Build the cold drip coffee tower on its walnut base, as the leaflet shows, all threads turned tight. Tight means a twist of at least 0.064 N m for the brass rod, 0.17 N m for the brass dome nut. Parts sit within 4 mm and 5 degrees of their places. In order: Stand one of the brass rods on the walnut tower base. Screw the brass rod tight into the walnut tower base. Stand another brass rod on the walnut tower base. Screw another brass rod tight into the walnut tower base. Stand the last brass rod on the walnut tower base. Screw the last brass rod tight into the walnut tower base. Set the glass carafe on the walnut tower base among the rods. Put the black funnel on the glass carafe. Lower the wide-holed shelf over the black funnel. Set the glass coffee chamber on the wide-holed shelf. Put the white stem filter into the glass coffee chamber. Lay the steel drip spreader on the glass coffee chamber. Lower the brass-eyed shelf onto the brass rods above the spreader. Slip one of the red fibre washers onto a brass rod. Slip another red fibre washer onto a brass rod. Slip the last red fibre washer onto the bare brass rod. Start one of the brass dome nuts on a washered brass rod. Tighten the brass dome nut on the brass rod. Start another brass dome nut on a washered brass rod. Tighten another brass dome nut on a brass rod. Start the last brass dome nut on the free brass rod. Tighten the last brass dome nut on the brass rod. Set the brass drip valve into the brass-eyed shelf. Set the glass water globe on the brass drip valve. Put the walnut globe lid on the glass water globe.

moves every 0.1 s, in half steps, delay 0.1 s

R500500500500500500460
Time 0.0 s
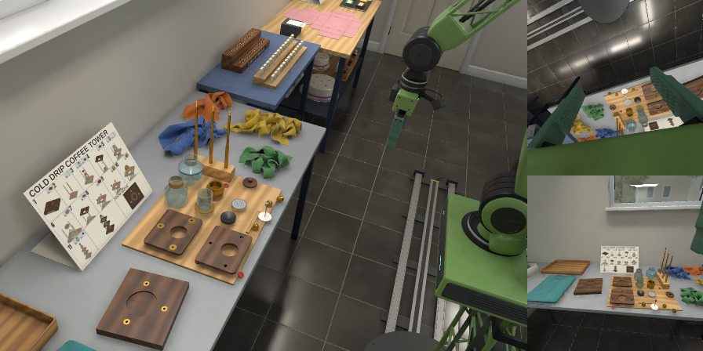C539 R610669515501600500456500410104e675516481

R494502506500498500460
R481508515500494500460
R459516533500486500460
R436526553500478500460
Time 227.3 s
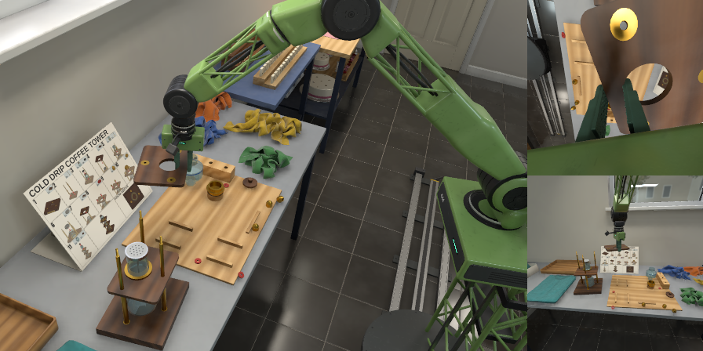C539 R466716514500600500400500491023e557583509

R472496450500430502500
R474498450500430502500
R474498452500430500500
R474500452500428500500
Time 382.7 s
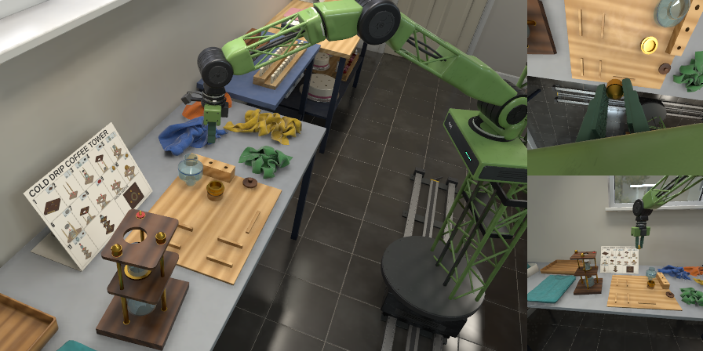C539 R483710545499600500494500600022e590610574

B512531497
B515540496
B518546495
B519552495
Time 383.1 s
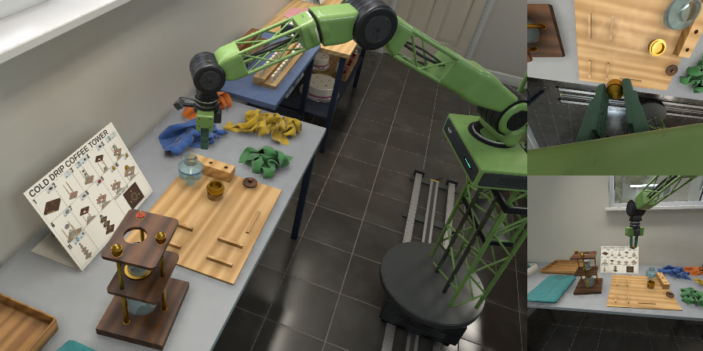C539 R479710537500600500495500600022e584610563

B521557494
B523561494
B523564494
B522564494
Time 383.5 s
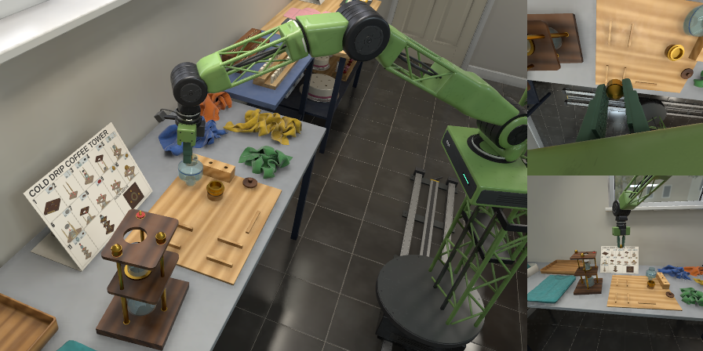C539 R467710515500600500497500600022e574610542

B522563494
B522561494
B520558494
B517553495
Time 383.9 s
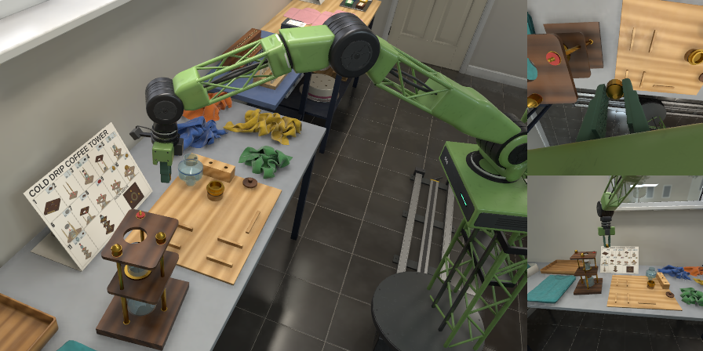C539 R456710493500600500499500600022e563610517

B515547496
R500500502 B513540496
B511532497
B508523498
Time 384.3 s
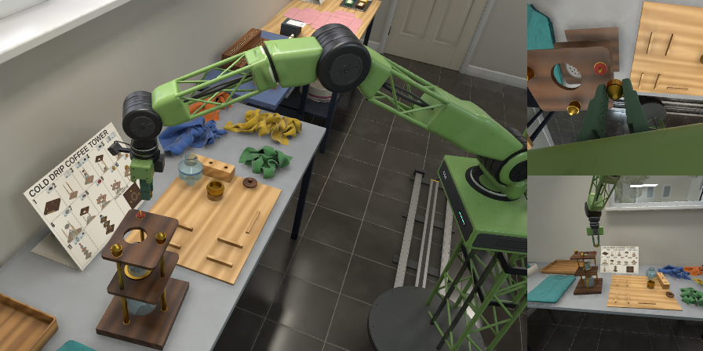C539 R448710477500600500500500600022e555610499

B504513499
hold
hold
hold
